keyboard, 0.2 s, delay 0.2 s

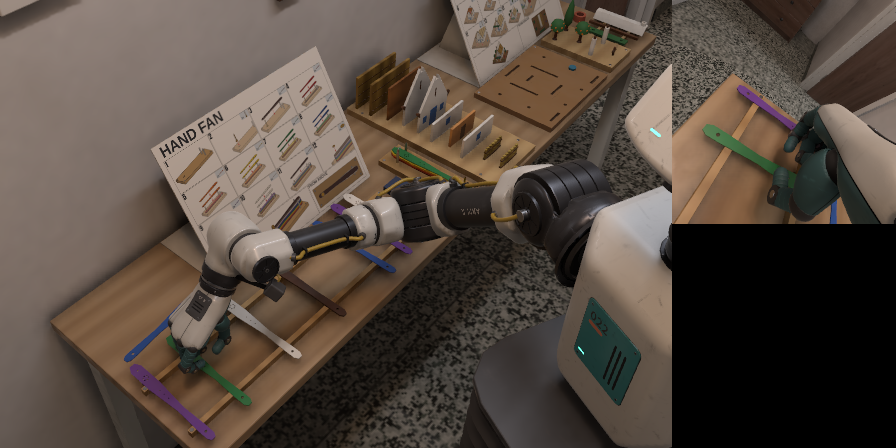R -210 1039 702, 1 100 1, -65 1 -76, 9, tips 17 29 107, 18 64 108, 7 43 74, -10 40 66, -22 39 59. Base. Camera 1866, 0 72 70, 100 0 0

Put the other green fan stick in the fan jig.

> f11 s1 x1
